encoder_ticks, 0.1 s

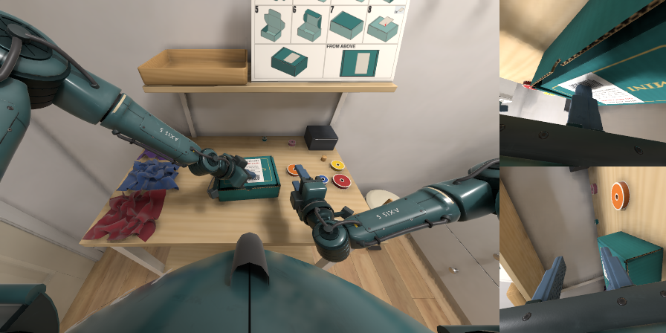R joints 77 44 -124 136 -25 -93 21, 437 -144 148, 97 7 -21, -21 -2 -98, 50. L joints 112 13 -146 105 -12 -15 130, 494 -7 88, 41 -59 -70, 83 56 2, 0. Torso joints 378. Base. Head 0 46. Camera 110 0 527, 70 0 -72, 0 -100 0
2923,2550,642,3592,1761,994,2292,50,3318,2195,383,3247,1911,1878,3524,0,378,0,0,2048,2048,2569

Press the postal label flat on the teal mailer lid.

2924,2551,643,3592,1763,995,2292,50,3312,2195,383,3243,1909,1879,3524,0,378,0,0,2048,2047,2569
